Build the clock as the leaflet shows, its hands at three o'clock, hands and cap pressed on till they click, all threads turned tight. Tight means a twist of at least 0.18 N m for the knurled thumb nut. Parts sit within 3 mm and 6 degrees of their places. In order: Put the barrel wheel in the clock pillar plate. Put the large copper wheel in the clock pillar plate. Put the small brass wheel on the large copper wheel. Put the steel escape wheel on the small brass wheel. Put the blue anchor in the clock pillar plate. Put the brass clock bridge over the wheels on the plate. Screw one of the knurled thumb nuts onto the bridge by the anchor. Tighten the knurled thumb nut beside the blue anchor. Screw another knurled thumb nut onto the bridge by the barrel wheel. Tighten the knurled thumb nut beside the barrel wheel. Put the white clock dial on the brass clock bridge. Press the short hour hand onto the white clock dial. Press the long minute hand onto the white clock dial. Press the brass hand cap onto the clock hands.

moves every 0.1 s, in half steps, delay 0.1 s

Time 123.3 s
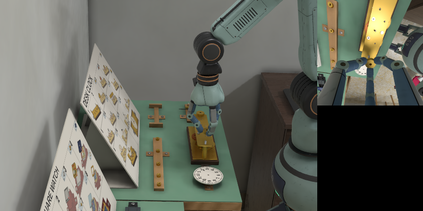C528 R543695586506600496598493479019t500483646i516509646m485509646e605576600

R500502500
hold
hold
R499506499500490500500
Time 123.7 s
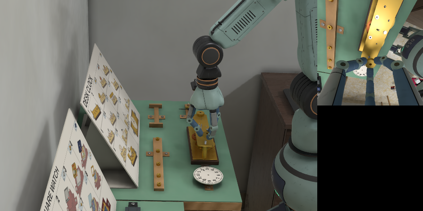C528 R543696586507600496598493483019t500483646i516509646m485509646e604577600

R499512499500482500500
R499516499500488500500
R500516500
R500516500
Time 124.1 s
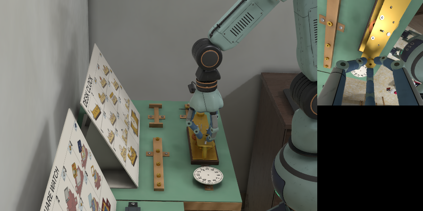C528 R543699585507600497599493491019t500483646i516509646m485509646e601577599

R500514500
hold
hold
R503502500
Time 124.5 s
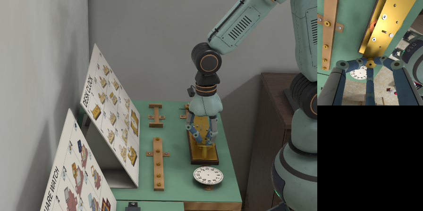C528 R543701585507600497599493491019t500483646i516509646m485509646e600577599

hold
R503502500500508500500
R501502501500548500500
R501502501500592500500
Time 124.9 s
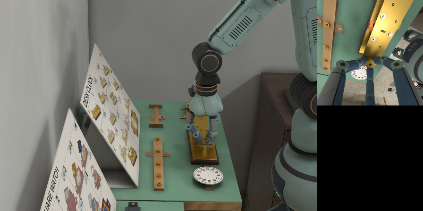C528 R543701585506600496599493484019t500483646i516509646m485509646e600577599

R503502500499616499500
R503502500499620499500i480488487m519489489
R503502500500620497500
R503502500501618499500
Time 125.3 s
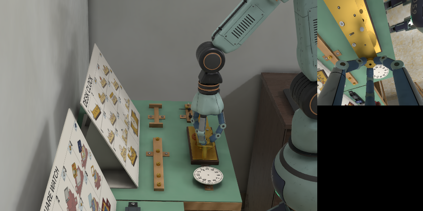C528 R543701586501600493554493416019t500483646i516508646m485509646e602577600

R501502499500620500500
R501502499500620500500
R501502499500618500500
R501502499500618500500
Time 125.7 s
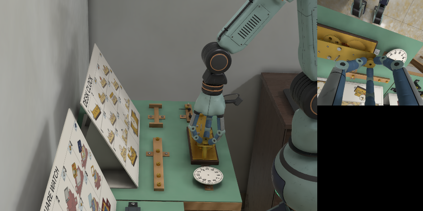C528 R543701586495600495470493405019t500483646i516509645m485509646e605576600

R500502497500620500500
R500502497500620500500
R499502499499616501500
R499502499499618501500
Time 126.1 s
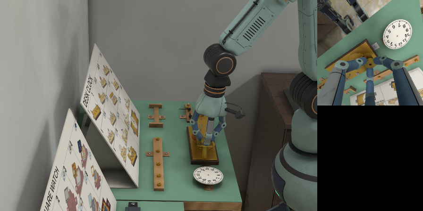C528 R543701586493600500407493463019t500483646i516509645m484508646e606576600

R499502499500620500500
R499502499500620500500
R499502499500620500500
R497502500500618500500
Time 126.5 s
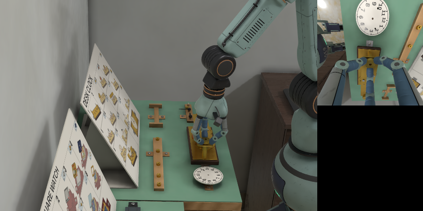C528 R543701585496600506413493548019t500483646i516509645m485509646e605576600

R497502500500620500500
R497500500501618501500i480489488m519488489
R499502501501618501500
R499502501500618500500
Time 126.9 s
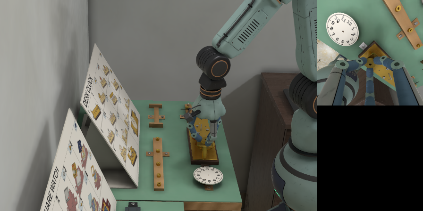C528 R543701585502600507482493598019t500483646i516509645m484508646e601577599

R499500501500620500500
R499500501500618500500
R500502503500618500500
R500502503501608499500
